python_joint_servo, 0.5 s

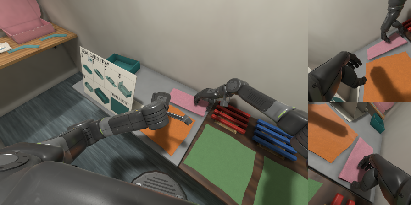R joints 68 31 -85 61 103 -49 -53, 564 -152 840, 0 -5 -100, 35 94 -4, 51, tips 15 14 124, 21 80 125, 4 80 125, -13 80 122, -28 83 110. L joints 34 22 -59 127 -5 -102 57, 411 60 954, 24 8 -97, -97 3 -24, 40, tips 15 -19 124, 21 -74 125, 4 -74 125, -13 -75 122, -28 -77 109. Torso joints 357. Base. Head 14 52. Camera 68 17 1442, 59 15 -79, 24 -97 0
right.servo_j([1.178, 0.545, -1.485, 1.058, 1.805, -0.859, -0.921])
right.gripper.move(0.051)
right.move_thumb(0.015, 0.014, 0.124)
right.move_index(0.021, 0.080, 0.125)
right.move_middle(0.004, 0.080, 0.125)
right.move_ring(-0.013, 0.080, 0.122)
right.move_little(-0.028, 0.083, 0.110)
left.servo_j([0.602, 0.378, -1.036, 2.210, -0.093, -1.774, 0.987])
left.gripper.move(0.040)
left.move_thumb(0.015, -0.019, 0.124)
left.move_index(0.021, -0.074, 0.125)
left.move_middle(0.004, -0.074, 0.125)
left.move_ring(-0.013, -0.075, 0.122)
left.move_little(-0.028, -0.077, 0.109)
torso.move(0.357)
base.move(0.000, 0.000, 0.000)
head.move(0.245, 0.909)

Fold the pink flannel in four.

right.servo_j([1.175, 0.538, -1.484, 1.048, 1.801, -0.853, -0.926])
right.gripper.move(0.058)
right.move_thumb(0.015, 0.012, 0.124)
right.move_index(0.021, 0.083, 0.125)
right.move_middle(0.004, 0.084, 0.125)
right.move_ring(-0.013, 0.083, 0.122)
right.move_little(-0.028, 0.085, 0.109)
